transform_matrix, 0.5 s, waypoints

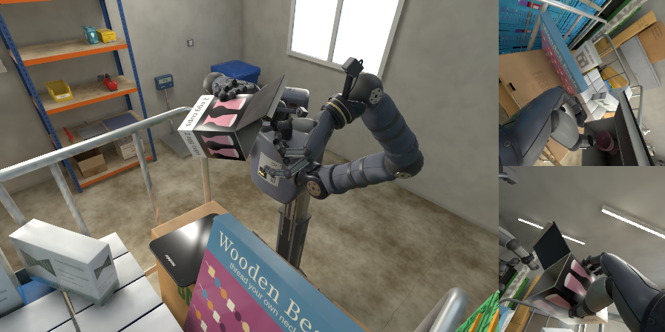R 443 172 1773, 95 28 -13, 17 -13 98, 83, tips 9 -1 125, 26 99 126, 0 95 128, -19 95 124, -30 104 103. L 471 308 1761, 61 -75 -25, -59 -64 49, 40, tips 15 -6 125, 20 -31 95, 4 -91 125, -10 -32 91, -20 -35 87. Camera 820 633 2071, -54 -58 -60, -74 67 1
right matrix: -0.260 0.174 0.950 0.443 0.951 -0.127 0.283 0.172 0.170 0.976 -0.132 1.773; gripper: 0.083; thumb: 0.009 -0.001 0.125; index: 0.026 0.099 0.126; middle: 0.000 0.095 0.128; ring: -0.019 0.095 0.124; little: -0.030 0.104 0.103
left matrix: 0.533 -0.587 0.610 0.471 0.151 -0.643 -0.751 0.308 0.833 0.492 -0.254 1.761; gripper: 0.040; thumb: 0.015 -0.006 0.125; index: 0.020 -0.031 0.095; middle: 0.004 -0.091 0.125; ring: -0.010 -0.032 0.091; little: -0.020 -0.035 0.087

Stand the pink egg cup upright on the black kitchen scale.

right matrix: -0.196 0.048 0.979 0.445 0.980 -0.017 0.197 0.168 0.026 0.999 -0.044 1.785; gripper: 0.068; thumb: 0.010 0.019 0.126; index: 0.027 0.094 0.127; middle: 0.000 0.090 0.129; ring: -0.020 0.087 0.125; little: -0.028 0.104 0.102
left matrix: 0.547 -0.621 0.561 0.482 0.168 -0.575 -0.801 0.301 0.820 0.532 -0.210 1.765; thumb: 0.015 -0.007 0.125; index: 0.020 -0.031 0.096; ring: -0.009 -0.032 0.092; little: -0.018 -0.035 0.086
